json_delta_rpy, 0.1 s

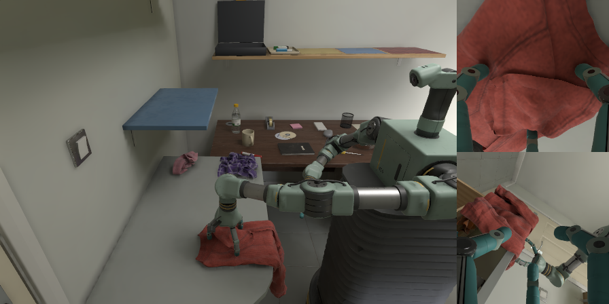R 361 -70 790, 34 92 -17, 3 17 99, 67, tips 0 -41 147, 36 20 147, -36 21 147. L 668 108 797, 0 0 -100, 100 -8 0, 129, tips 0 71 147, 62 -37 147, -64 -38 147. Base. Camera 618 808 1543, 6 -88 -48, -100 -5 -2

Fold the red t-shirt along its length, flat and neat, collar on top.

{"left": {"position": {"x": -0.4, "y": 0.0, "z": 0.4}, "grip": 0.76}, "base": {"forward": 3.5, "left": 0.0, "turn_left": 0.0}}
